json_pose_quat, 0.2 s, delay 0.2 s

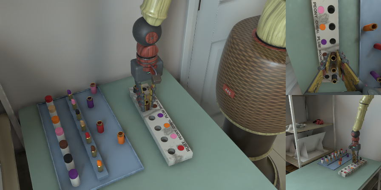R 508 -62 837, 0 0 -100, 100 -5 0, 20. Base. Camera 799 549 1480, -31 -68 -67, -91 42 0
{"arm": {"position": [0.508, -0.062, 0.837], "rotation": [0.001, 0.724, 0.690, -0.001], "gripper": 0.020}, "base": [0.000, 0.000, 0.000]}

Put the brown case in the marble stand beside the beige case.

{"arm": {"position": [0.508, -0.062, 0.831], "rotation": [0.002, 0.724, 0.690, -0.001], "gripper": 0.035}}
